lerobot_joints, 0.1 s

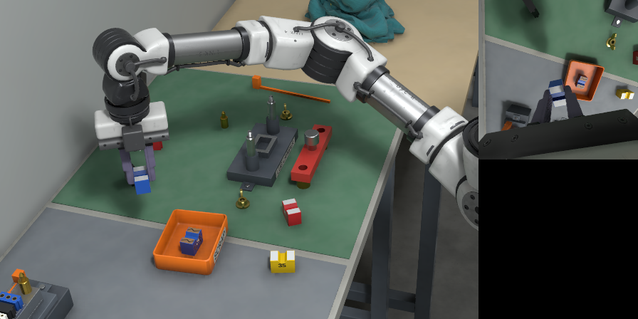R joints 27 112 -82 75 -71 102 -72, 795 136 148, 1 0 -100, -83 -55 -1, 24. Torso joints 544. Base. Camera 167 994 932, 37 -71 -59, -91 -40 -8
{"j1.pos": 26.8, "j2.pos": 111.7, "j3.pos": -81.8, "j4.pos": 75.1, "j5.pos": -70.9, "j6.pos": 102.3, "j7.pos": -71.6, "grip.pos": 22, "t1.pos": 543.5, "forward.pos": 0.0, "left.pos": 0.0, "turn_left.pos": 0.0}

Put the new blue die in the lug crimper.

{"j1.pos": 36.5, "j2.pos": 111.8, "j3.pos": -79.5, "j4.pos": 82.3, "j5.pos": -69.2, "j6.pos": 102.2, "j7.pos": -67.8, "grip.pos": 0, "t1.pos": 543.6, "forward.pos": -0.1, "left.pos": 0.0, "turn_left.pos": 0.0}
